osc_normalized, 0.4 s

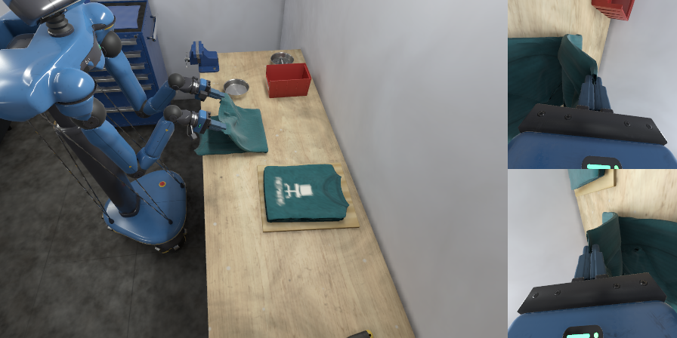R 540 -114 1058, 90 -2 -44, -43 1 -90, 4. L 550 102 1056, 90 -2 -44, 44 -1 90, 5. Base. Camera 528 -1018 1991, 10 57 -81, 99 -14 3

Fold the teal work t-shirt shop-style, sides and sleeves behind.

[-0.104, 0.003, -0.118, -0.001, -0.038, -0.001, 1.00, -0.104, 0.002, -0.115, -0.001, -0.038, 0.000, 1.00, 0.000, 0.000, 0.000]
